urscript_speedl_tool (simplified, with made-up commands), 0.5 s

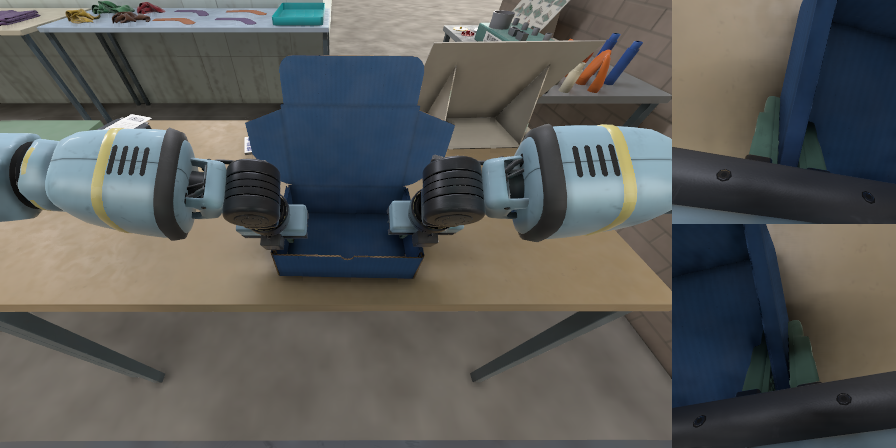R 146 402 332, 1 90 44, 100 0 -1, 9. L -104 415 330, 2 92 40, 100 -1 -2, 10. Base. Head 0 49. Camera 1257, 0 75 66, 100 0 0

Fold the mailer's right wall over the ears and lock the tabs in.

right: speedl(in_tool([-0.016, 0.000, 0.032, 0.00, 0.00, 0.00]), a=5)
right: rq_move(239)
left: speedl(in_tool([0.000, 0.000, 0.000, 0.00, 0.00, 0.00]), a=5)
left: rq_move(236)
set_base([0.000, 0.000, 0.000])
set_head([0.00, 0.00])
